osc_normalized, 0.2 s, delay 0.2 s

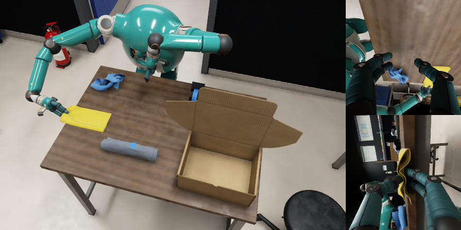R 601 -291 6, 22 97 -5, -2 -5 -100, 0, tips 0 -5 142, 12 9 145, -12 9 144. L 378 107 173, -4 -20 -98, 100 -1 -4, 47, tips 0 32 146, 12 -31 147, -12 -31 147. Base. Camera 1321 470 1184, -58 -15 -80, -25 97 1

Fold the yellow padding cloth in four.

[-0.001, -0.007, 0.025, -0.058, 0.004, 0.001, 1.00, 0.000, 0.000, 0.000, 0.000, 0.000, 0.000, 0.000, 0.000, 0.000, 0.000, 0.000, 0.000, 0.000, 0.000, 0.000, 0.25, 0.000, 0.000, 0.000, 0.000, 0.000, 0.000, 0.000, 0.000, 0.000, 0.000, 0.000, 0.000]
